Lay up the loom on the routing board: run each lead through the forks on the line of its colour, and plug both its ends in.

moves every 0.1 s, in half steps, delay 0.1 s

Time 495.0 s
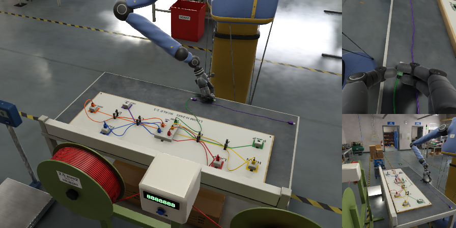C540 R572791634545582465459484410004t500485659i515506657m485516660e439669696

R503472500500498500500t500507496i500498499m500491496
R504458499498498501500t500508496i500498499
R505438494497498500500m500490496
R510418483494496499500i500499500
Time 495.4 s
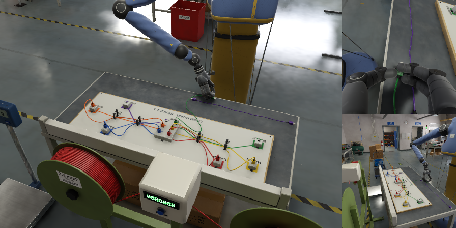C540 R572785634546582465460484410003t500485659i515505657m485516661e438667696

R516404471490494500500t500508495i500498500m500489495e484458495
R525394462489492498500t500510494i500497499m500487494e485458486
R538394457486488498500t500509495i500498499m500488494e492466476
R554402456486486498500t500510494m500487494
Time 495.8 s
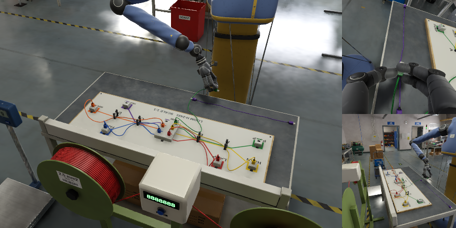C540 R576765628548579462463478410002t500485659i515503657m485516661e435659695

R574418456488484497500t500508495m500488494
R592432456486482495500t500507496i500502501m500489495
R604444456486480495500e538524413
R612450461489480495500e547526402
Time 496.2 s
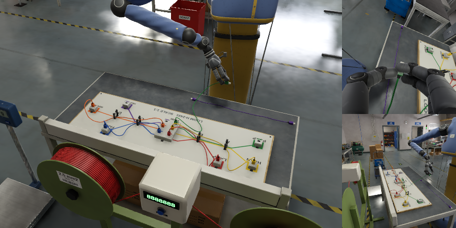C540 R591747618554574460474470408001t500486659i515502656m485516661e439660682

R613448465489480495500e554524404
R610440472488480497500e555516408
R605430478485480496500e554508414
R603422482485480496500e555500413
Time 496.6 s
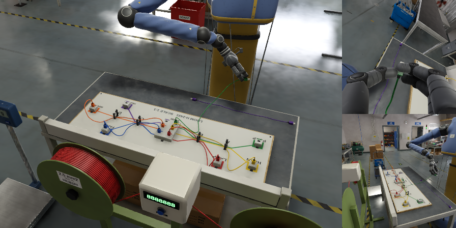C540 R615735610563569463487462408002t500486659i515504657m485516661e451666659

R603418485485482496500e559494411
R602416488485482496500e561488411
R600418484483482497500e565482413
R598418478483484497500e570476412
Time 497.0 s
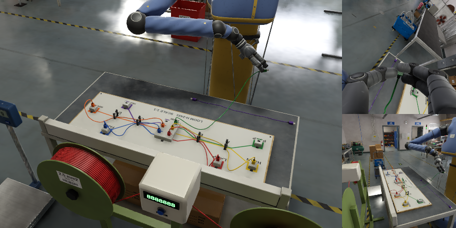C540 R637718606570563465498452412002t500486659i515504657m485516661e466665638

R594424466484486499500e574470414
R591434451484490502500e576466418
R581446431485496503500e575462426
R570460412487500507500t500508495i500499499m500488494e575460433
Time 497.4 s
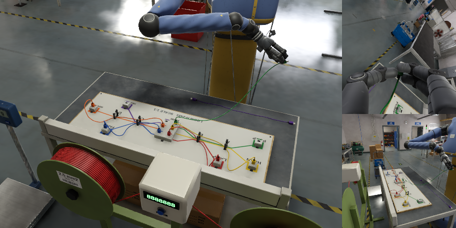C540 R657702598573558465507442419002t500486659i515504657m485516661e483659618

R560480399490504510500e570462439
R552502395493508510500t500509494i500498499m500487493e572470450
R544528397498512514500t500511493i500497498m500486492e572482456
R539550400500514517500t500512492i500496498m500484491e577490459
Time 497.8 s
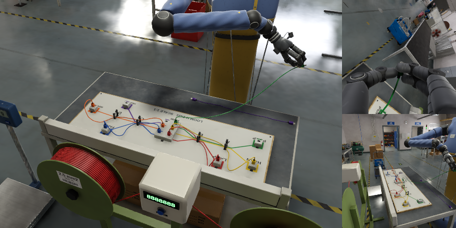C540 R669698580570559460509437423002t500486659i515503656m485516661e500650603

R535568405503514518500t500514491i500496498m500483491e581498466
R531580410505516521500t500515490i500496498m500482490e585504468
R528588413506516523500e592506470
R528590413506516523500t500516490i500495498m500480489e599508473
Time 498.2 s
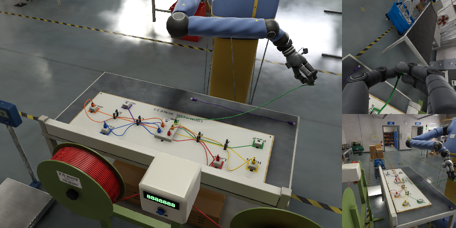C540 R678712555556569454510440421000t500486659i515500655m485517661e519649595

R528590416508518521500e604512476
R528590420508518521500e609512480
R527584428505516521500e607516487
R527578441503514518500e597520494
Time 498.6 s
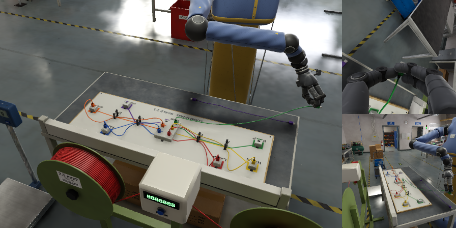C540 R684732536540579454509446416000t500486659i515499656m485517661e541651590

R525570460503510510500t500517489m500479488e574524500
R522560476501506504500e551526505
R520554490e536530509
R522550496499500498500e529528509
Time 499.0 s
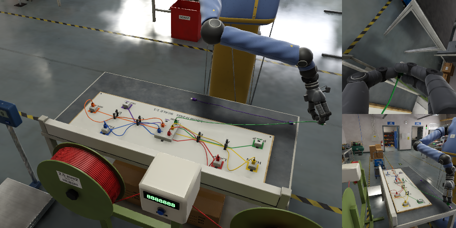C540 R689747525530583453508449414000t500487660i515499656m485517662e557656589

R522546499e521526509
R519540499498500497500e516524508
R516530501
R510518500t500513492i500498499m500481490
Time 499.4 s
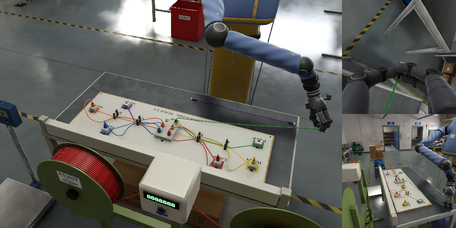C540 R694758524531583453507449414000t500487660i515499656m485517662e562661591

R507508503t500510494i500501500m500483491
Rt500508496i500502501m500485493
hold
hold
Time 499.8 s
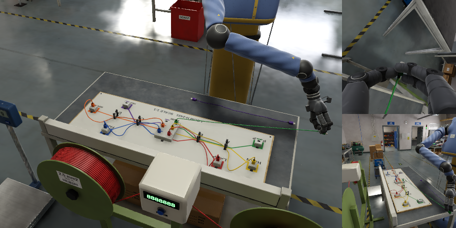C540 R695760524531582453507448415000t500486660i515500656m485516662e563662592

hold
hold
R497492502
R490482503
R481464504
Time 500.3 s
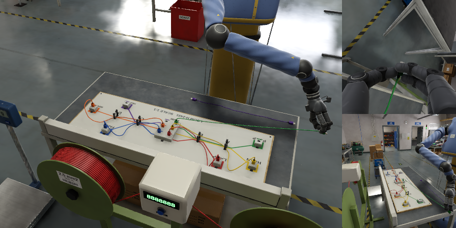C540 R694760524531582453507448415000t500486660i515501657m485516662e563662592

R473448507503502500500e474476492
R462430503504506499500t500510494i500499500m500485492e467466489
R456414500507510500500t500511493i500498499m500484491e460462489
R452400498510512497500t500513492i500497498m500483490e460458489
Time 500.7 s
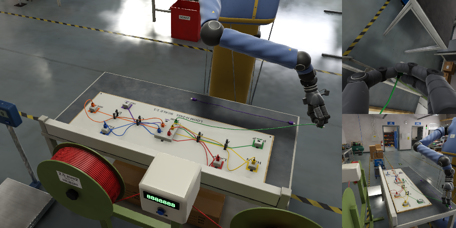C540 R687747525530583453504450414000t500486660i515501657m485516662e556657590

R451390494512514496500t500515491i500496498m500481489e460454489
R450386492514514495500t500516489i500495497m500480488e463450490
R450386492514516495500t500517488i500494496m500479487e463446490
R450386492514516495500e466442490
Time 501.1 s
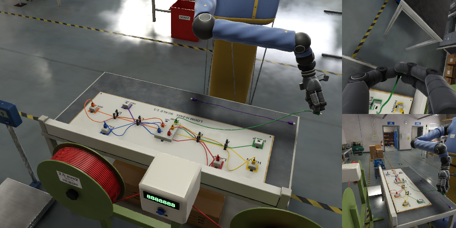C540 R676724523530585457493457410000t500486660i515499656m485516662e546648588

R450386492514516495500t500518489m500478487
R449386490514516495500
R446390490514514495500
R439398485513514493500e460446499
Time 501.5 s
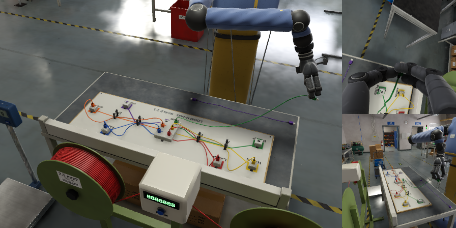C540 R664700522529588462481467408000t500487660i515499656m485517662e537636587

R430408479513514493500e452440502
R418418473511510492500e433426509
R408428465510508493500e425418515
R403436462509508491500e421426520
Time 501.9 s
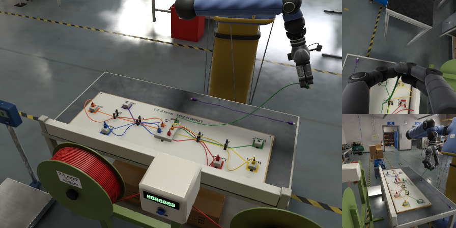C540 R647682516531589466471475408000t500487661i515499656m485517662e525623588

R402440460509508491500t500516489i500496497m500478487e427452526
R400442461509506491500t500513492i500498499m500480489e434476525
R403438459507506490500t500515490i500497498m500479488e439478525
R407450464509506491500t500513491i500498498m500481488
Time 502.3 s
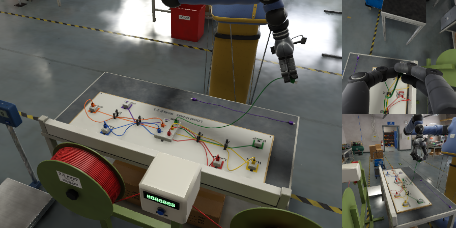C540 R626669507536588470465483408000t500486661i515499656m485516662e509610593

R414448463507506493500t500513492i500498498m500481489
R428464473504504495500t500510494i500500499m500483491e462466520
R441470476502504496500t500508495i500501500m500484491e467458519
R457478485e479476512
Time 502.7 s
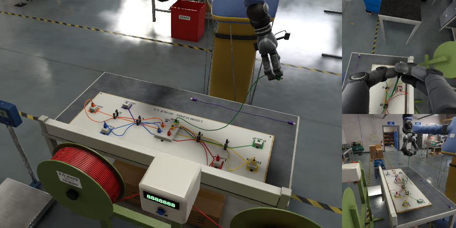C540 R608660500540587472460489409000t500486661i515500656m485516662e499605598

R471492491e495494504
R485492493
R492496496
R497496500
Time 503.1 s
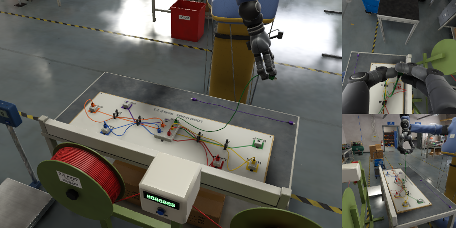C540 R601658497540587472460490409000t500486661i515500657m485516662e495601600

hold
hold
hold
hold
hold
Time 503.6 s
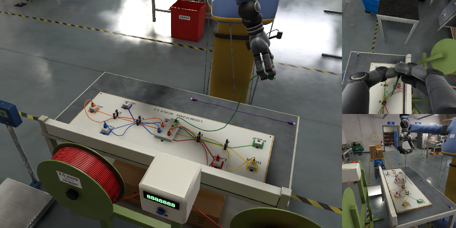C540 R601658497540587472460490409000t500486661i515500657m485516662e495601600

hold
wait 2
R502502503
R500506503
R495516504
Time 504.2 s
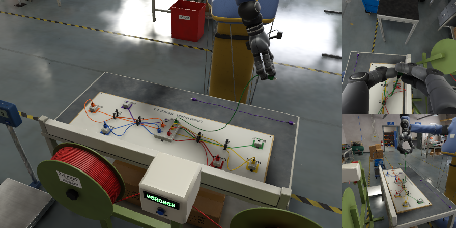C540 R601658497540587472460490409000t500486661i515500657m485516662e495601600

R492522503
R490530503501500502500
R490534503
R492534503
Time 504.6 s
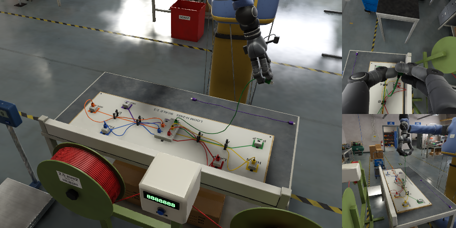C540 R598664497540588473460490409000t500486661i515500657m485516662e493604601

R492526503
R495516504
R498510504500502500500
hold
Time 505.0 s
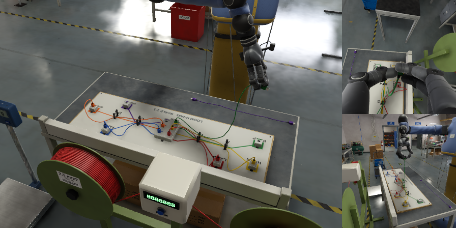C540 R596670497540588473460490409000t500486661i515500657m485516662e492608602

hold
hold
hold
hold
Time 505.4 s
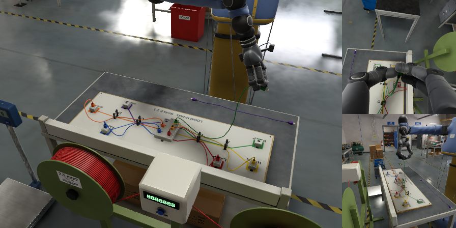C540 R596671497540588473459490409000t500486661i515500657m485516662e491609602

hold
R501502502
R500506503
R498510504
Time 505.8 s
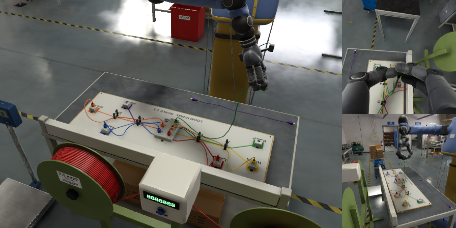C540 R596671497540588473459490409000t500486661i515500657m485516662e491609602

R497512502
R498512504500498500500
R499512506
R500514507e497508502
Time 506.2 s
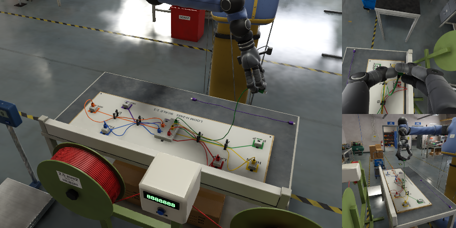C540 R595674497540588473459490409000t500486661i515500657m485516662e490611602

R500514510e494506502
R501514512
R501518514
R498514511
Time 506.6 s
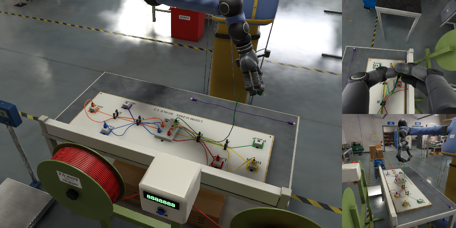C540 R594678499540588473460490409000t500486661i515500657m485516662e489613603

R498522511
R500518510
R500510507
R501502504
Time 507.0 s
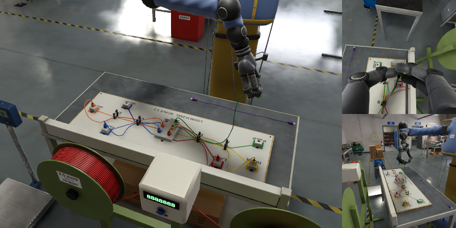C540 R593683501540588473460490409000t500486661i515500657m485516662e487616605

hold
hold
hold
hold
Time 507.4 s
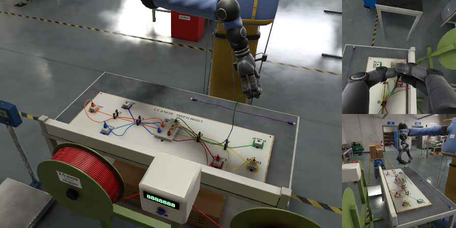C540 R593683501540588473460490409000t500486661i515500657m485516662e487616605

hold
R507498507
R512500513
R517500520
R519500523
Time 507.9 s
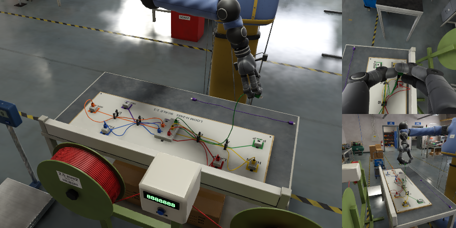C540 R594684502540588473460490409000t500486661i515500657m485516662e487616605

R522500524
R522502524
R518502521
R513500515
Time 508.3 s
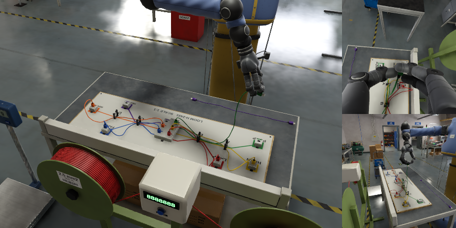C540 R598684507540588473460490409000t500486661i515500657m485516662e486618605

hold
hold
hold
hold
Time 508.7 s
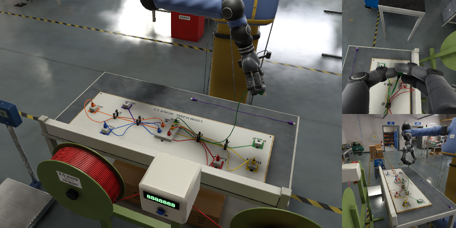C540 R599685508540588473460490409000t500486661i515500657m485516662e486618605

hold
R507502500
R513506498498502501500
R518512494e511504495
R520514490
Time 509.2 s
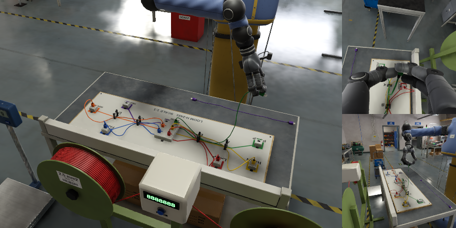C540 R601686508539588472459490409000t500486661i515500657m485516662e487619605

R517512493
R512510496
R509502499
hold
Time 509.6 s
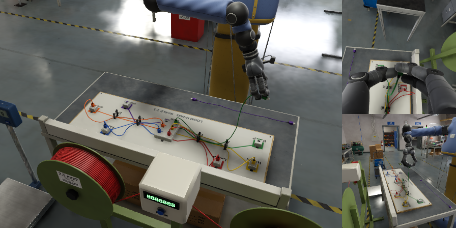C540 R603689506539588472459490409000t500486661i515500657m485516662e490619603

R502496503
hold
hold
hold
R506500501
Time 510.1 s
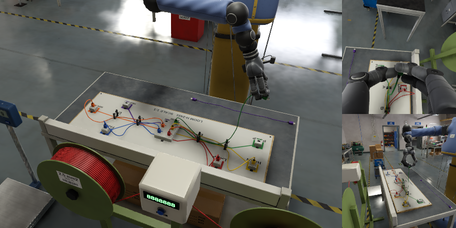C540 R603689506539588472459490409000t500486661i515500657m485516662e490620603

R509504499
R512508496
R513510493
R514512492
